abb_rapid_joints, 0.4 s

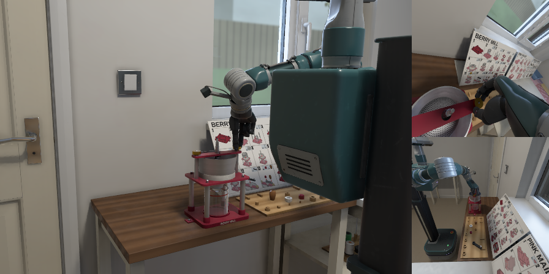R joints 112 31 -108 118 74 -98 127, 492 -75 225, 0 2 -100, 73 -68 -1, 18, tips 14 31 124, 24 64 125, 6 65 125, -10 43 56, -22 41 51. Torso joints 667. Base. Camera -410 549 445, 86 -49 -18, -49 -87 2
MoveAbsJ [112.0,30.6,-108.0,117.9,74.4,-97.5,127.3], vmax, fine, tool0;
g_MoveTo 18.1;
Set_thumb [14.2,31.2,124.1];
Set_index [24.0,63.7,125.3];
Set_middle [6.3,64.8,124.9];
Set_ring [-10.1,42.8,55.9];
Set_little [-21.9,41.0,51.1];
Set_torso [667.2];
Set_base [0.0,0.0,0.0];

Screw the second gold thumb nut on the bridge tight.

MoveAbsJ [116.1,23.0,-113.7,110.5,86.8,-100.2,143.9], vmax, fine, tool0;
g_MoveTo 3.1;
Set_thumb [16.8,42.8,120.8];
Set_index [22.7,57.1,123.4];
Set_middle [6.0,57.9,122.9];
Set_ring [-10.4,42.4,55.9];
Set_little [-21.4,41.0,51.0];
